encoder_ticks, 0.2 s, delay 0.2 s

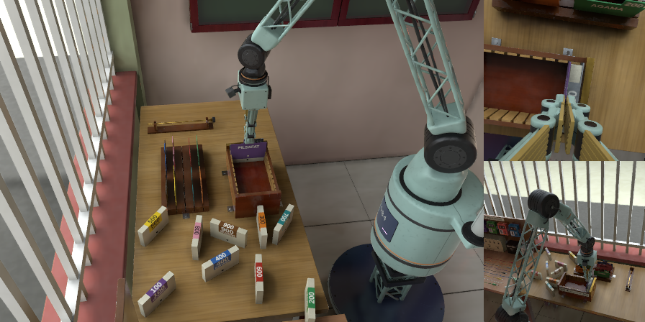R joints 26 26 122 1 31 -26, 589 -265 168, 1 0 -100, 0 -100 0, 1. Torso joints 91. Base. Camera 798 876 1156, -12 -71 -69, -99 14 2
2339,2348,3434,2056,2403,1748,1,91,0,0,2048

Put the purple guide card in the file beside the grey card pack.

2337,2367,3438,2052,2383,1754,0,91,0,0,2048
